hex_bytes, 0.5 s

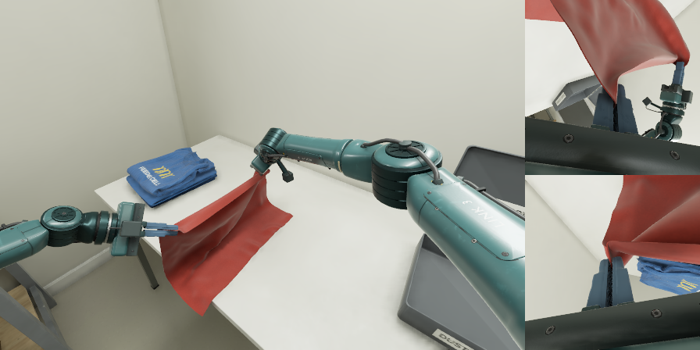R 7 411 661, -11 72 69, -65 47 -60, 3. L -222 434 393, 79 48 38, 5 -67 74, 2. Base. Head -11 34. Camera 1449, 0 57 82, 100 0 0

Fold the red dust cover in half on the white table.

8028168268087F1802F238207F1802804806807FFF800800800800800
